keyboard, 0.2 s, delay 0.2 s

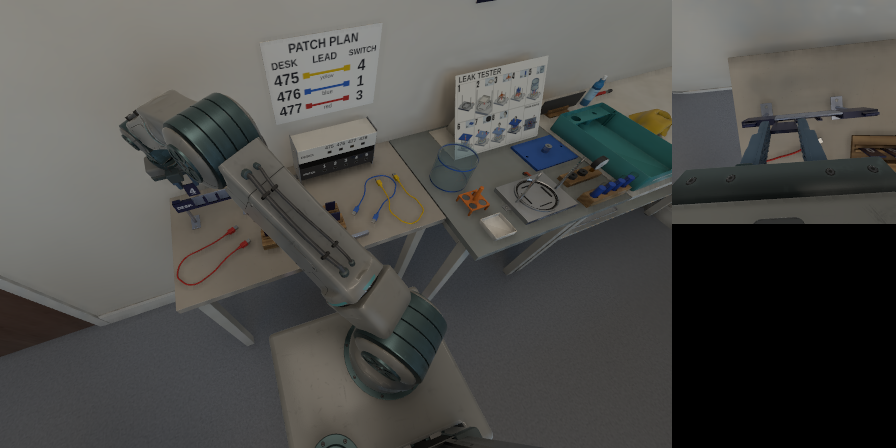R -429 589 552, -10 97 24, 94 1 35, 33. Base. Camera 766, 0 82 57, 100 0 0

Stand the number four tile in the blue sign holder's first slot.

> a1 f4 w1 q1 x5
